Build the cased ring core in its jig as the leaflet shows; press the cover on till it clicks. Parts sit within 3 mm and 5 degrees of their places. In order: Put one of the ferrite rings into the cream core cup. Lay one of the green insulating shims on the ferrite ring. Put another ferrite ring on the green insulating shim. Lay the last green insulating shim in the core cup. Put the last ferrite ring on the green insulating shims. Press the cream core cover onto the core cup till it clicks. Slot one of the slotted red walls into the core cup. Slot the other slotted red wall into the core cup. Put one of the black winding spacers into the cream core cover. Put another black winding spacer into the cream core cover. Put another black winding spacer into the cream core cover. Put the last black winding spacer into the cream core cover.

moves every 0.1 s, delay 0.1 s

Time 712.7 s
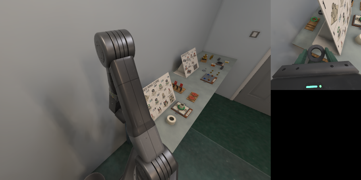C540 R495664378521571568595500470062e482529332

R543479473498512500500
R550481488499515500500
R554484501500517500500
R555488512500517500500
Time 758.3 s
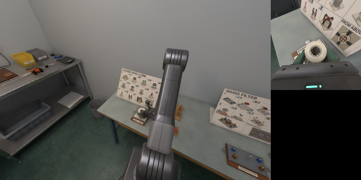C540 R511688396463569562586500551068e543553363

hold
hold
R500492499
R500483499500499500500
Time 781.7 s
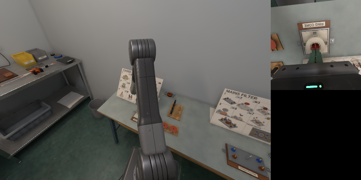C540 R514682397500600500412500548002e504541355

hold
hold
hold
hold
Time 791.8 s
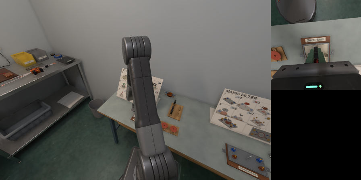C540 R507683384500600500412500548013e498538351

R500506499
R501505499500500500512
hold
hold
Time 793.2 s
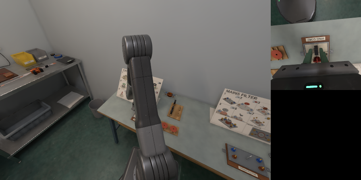C540 R507679384500600500412500547025e499536349

R532489508
R543493510
R548496512
R550498512
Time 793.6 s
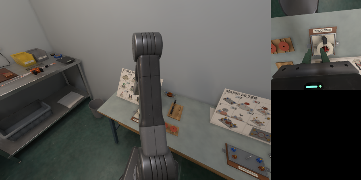C540 R522675388500600500412500548030e508534348

R551499512
R551498512
R551498513
R550499513
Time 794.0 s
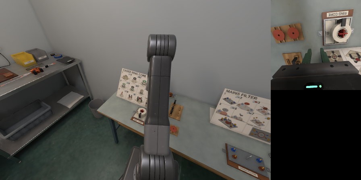C540 R544674394500600500412500547030e521536350

R550499512
R550499512
R549500512
R545502512
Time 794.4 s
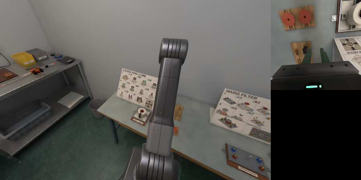C540 R565674399500600500412500547030e534540353

R538504510
R526506506
R515506503
R506504500
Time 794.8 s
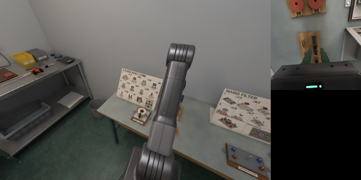C540 R579677403500600499412500547030e544546356

R501501500
hold
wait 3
R499499500
hold
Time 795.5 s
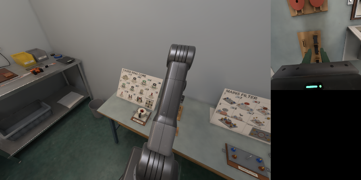C540 R580678403500600500412500548030e545547356

R499499500
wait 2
R499504499
R499509499
R500515500
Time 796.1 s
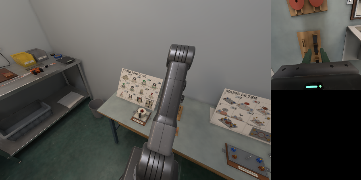C540 R580678404500600500412500548030e545547357

R500518500
R500515499
R499508499
R499504499
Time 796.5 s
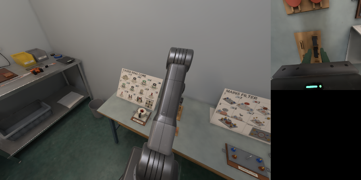C540 R580685404500600500412500548030e546552360

R499502499
R500501499
R500500499501500500470
hold
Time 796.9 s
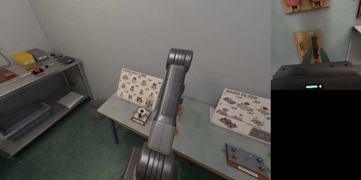C540 R580686404500600500412500547030e546553361

R500499499500500500500
hold
hold
hold
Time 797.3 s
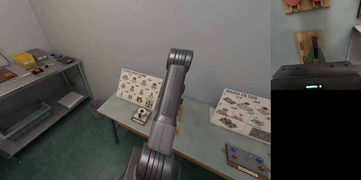C540 R580687404500600500412500548013e546553361

R499492499
R499484499500499500500
R498477499500495500500
R496474498500490500500
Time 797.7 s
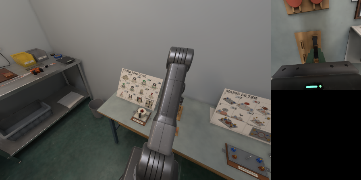C540 R580682404500600500411500546013e546550359

R490474497500485500500
R484478495500483500500
R480483494500482500500
R477487493500482500500
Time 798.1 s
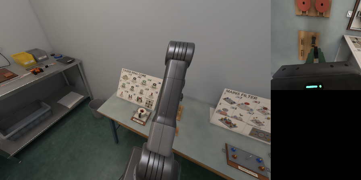C540 R575672402500600500403500525013e542543354

R474491492500482500500
R473493492500482500500
R473495493500482500500
R473498492499482501500
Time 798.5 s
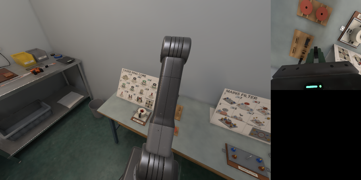C540 R564669400501600501400501498013e535538350

R473499492499482501500
R473499492500482500500
R473499492500482500500
R473499491500482500500
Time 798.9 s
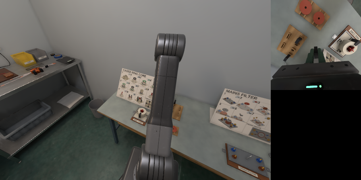C540 R553668396500600500404500471013e529535348

R473500492500482500500
R473500492500482501500
R473500492500482501500
R473501492500482500500
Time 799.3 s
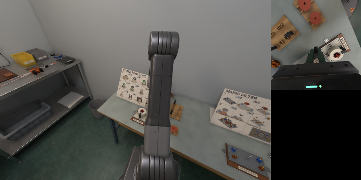C540 R541669393500600500415500447013e522533347

R473502491500482500500
R473504492500482500500
R474507492500482501500
R477510493500483501500
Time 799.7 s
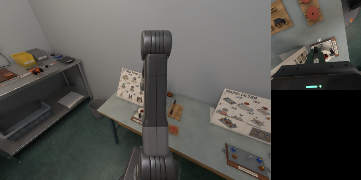C540 R529670390500600500433500426013e515532346

R484514494500484500500
R491516496500487500500
R496516498501492500500
R499513499501496500500
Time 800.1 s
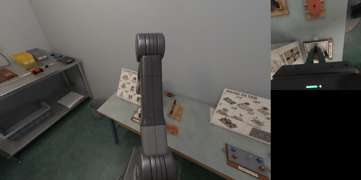C540 R523677389500600500450500413013e511534349

R500507499
hold
hold
hold
hold
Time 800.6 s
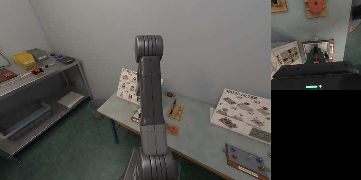C540 R523679389500600500452500412013e510537351

hold
R501499498
hold
R501499499
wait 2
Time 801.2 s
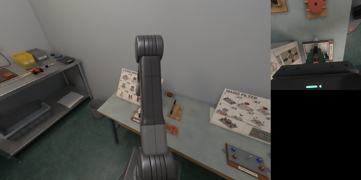C540 R523679389500600500452500412013e510537351

hold
R499502499
R499504499
R499505500
R499504500
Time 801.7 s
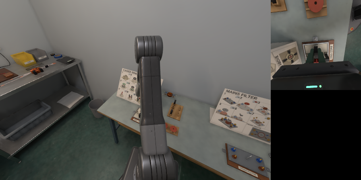C540 R523681389500600500452500412013e510537352

R499504499
R500505499
R500505499
R500505499
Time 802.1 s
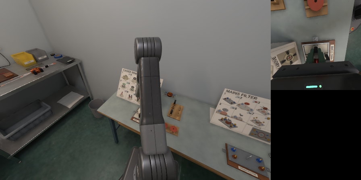C540 R523683389500600500452500412013e509539354

R500505499500500500512
R501504499
hold
hold
